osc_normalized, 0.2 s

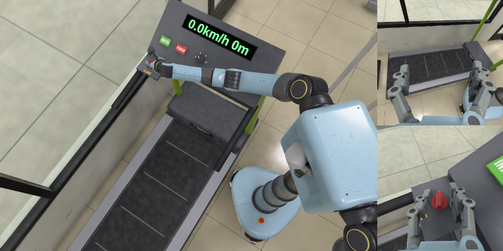R 552 -767 908, 32 -74 -59, -91 -42 3, 34. L 572 338 928, 36 -79 -50, -88 -46 10, 104. Camera 479 137 2213, -3 -36 -93, -98 21 -5

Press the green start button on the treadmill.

[-0.043, -0.046, 0.175, -0.031, 0.086, -0.044, 0.35, 0.000, 0.000, 0.000, 0.000, 0.000, 0.000, -1.00]
